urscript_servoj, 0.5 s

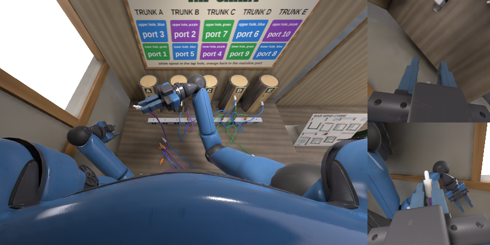R joints -23 22 115 95 -94 -43, 348 142 1377, -50 87 0, 87 50 0, 14. L joints 42 -8 140 19 -108 -90, 373 382 1119, 49 1 -87, -74 -53 -42, 36. Torso joints 831. Base. Head 0 62. Camera 95 0 1738, 47 0 -88, 0 -100 0
servoj([-0.4094, 0.3801, 2.0068, 1.6531, -1.6486, -0.7541]) # right
rq_move(216) # right
servoj([0.7274, -0.1436, 2.4430, 0.3394, -1.8814, -1.5657]) # left
rq_move(157) # left
set_torso([0.831])
set_base([0.000, 0.000, 0.0000])
set_head([0.0004, 1.0814])

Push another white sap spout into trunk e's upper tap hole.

servoj([-0.4099, 0.5305, 2.0603, 1.6663, -1.6307, -0.5507]) # right
rq_move(255) # right
set_base([0.000, 0.000, -0.0001])
